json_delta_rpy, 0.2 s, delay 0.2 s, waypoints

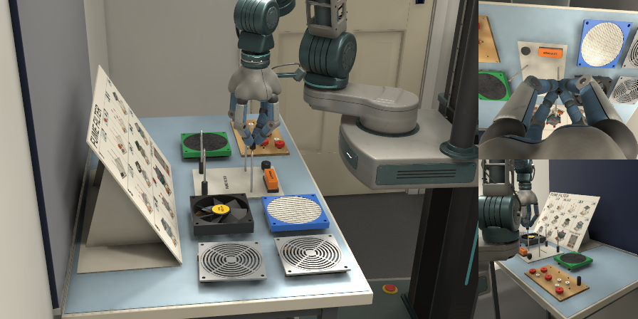R 417 176 147, 0 -1 -100, 63 77 0, 8, tips 0 -12 158, 13 0 157, 0 15 157, -14 0 157. Base. Camera 564 1417 696, -8 -90 -44, -100 9 1

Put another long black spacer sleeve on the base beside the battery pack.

{"arm": {"position": {"x": 0.0, "y": 0.3, "z": -6.7}, "rotation": {"roll": 0.3, "pitch": -0.3, "yaw": -0.5}, "grip": 0.00, "thumb": {"thumb_x": 0.0, "thumb_y": 9.4, "thumb_z": -4.9}, "index": {"index_x": -13.8, "index_y": 0.0, "index_z": -7.3}, "middle": {"middle_x": 0.0, "middle_y": -15.2, "middle_z": -8.0}, "ring": {"ring_x": 14.3, "ring_y": 0.0, "ring_z": -7.5}}}
